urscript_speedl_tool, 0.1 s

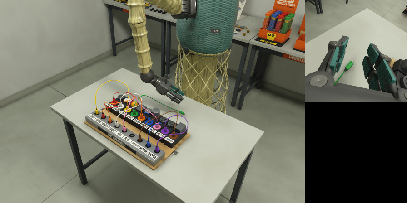R 153 912 1250, 83 51 -23, -26 -2 -97, 42. Base. Camera 1034, -1 60 80, 100 1 0

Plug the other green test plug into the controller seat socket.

speedl(in_tool([-0.125, -0.010, 0.049, -0.88, 0.49, 0.50]), a=5)
rq_move(158)
set_base([0.000, 0.000, 0.00])
